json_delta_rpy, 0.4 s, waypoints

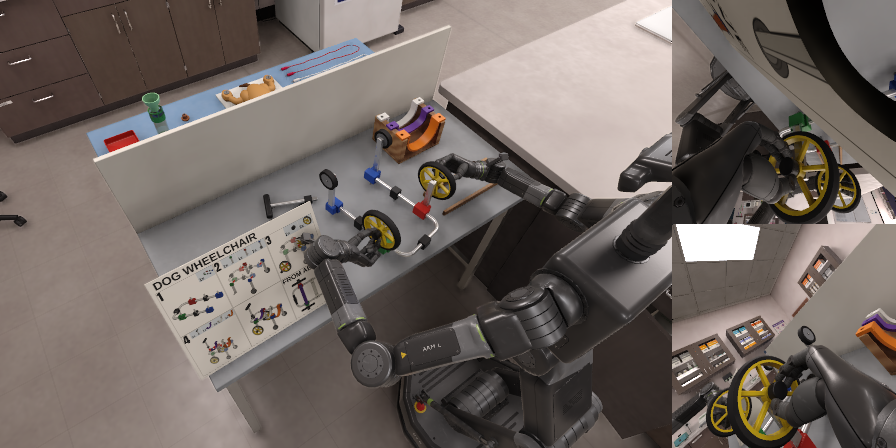R 525 -105 160, -20 98 0, 91 19 36, 22, tips 15 27 124, 24 64 126, 7 64 125, -10 40 65, -21 40 58. L 456 229 161, 20 -98 0, 34 7 94, 21, tips 15 -28 124, 24 -64 125, 6 -64 125, -10 -40 65, -21 -39 59. Base. Camera -42 749 1179, 47 -36 -81, -57 -82 3

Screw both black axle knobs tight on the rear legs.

{"right": {"position": {"x": 0.5, "y": -0.2, "z": 0.0}, "rotation": {"roll": -2.6, "pitch": 13.8, "yaw": -0.3}, "grip": 0.07, "thumb": {"thumb_x": 1.2, "thumb_y": 14.8, "thumb_z": -4.6}, "index": {"index_x": -2.0, "index_y": -8.0, "index_z": -2.3}, "middle": {"middle_x": -0.1, "middle_y": -7.1, "middle_z": -2.4}, "ring": {"ring_x": 0.0, "ring_y": -0.1, "ring_z": -4.3}, "little": {"little_x": 0.9, "little_y": 1.0, "little_z": -3.3}}, "left": {"position": {"x": -0.2, "y": 0.3, "z": 0.0}, "rotation": {"roll": 3.6, "pitch": -17.9, "yaw": -0.7}, "grip": 0.07, "thumb": {"thumb_x": 1.8, "thumb_y": -14.8, "thumb_z": -3.8}, "index": {"index_x": -0.9, "index_y": 7.1, "index_z": -2.2}, "middle": {"middle_x": -0.5, "middle_y": 6.7, "middle_z": -2.7}, "ring": {"ring_x": 0.0, "ring_y": 0.1, "ring_z": -4.4}, "little": {"little_x": 1.4, "little_y": 0.0, "little_z": -3.6}}, "base": {"forward": 0.0, "left": 0.2, "turn_left": 0.0}}
